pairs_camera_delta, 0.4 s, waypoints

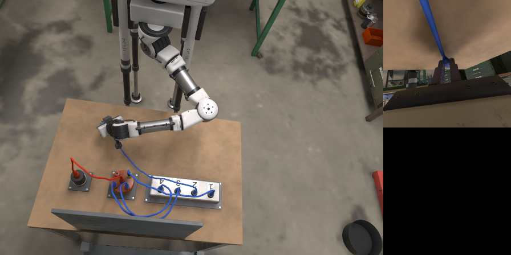R -404 -19 1323, -54 -15 83, -77 49 -41, 13. Base. Camera 1256, 16 -44 -88

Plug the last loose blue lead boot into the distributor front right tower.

position x=+42 y=+0 z=-79 rotation rx=-26.1 ry=-8.0 rz=+4.2 grip=-13 | base forward=+0 left=+0 turn_left=+0.0
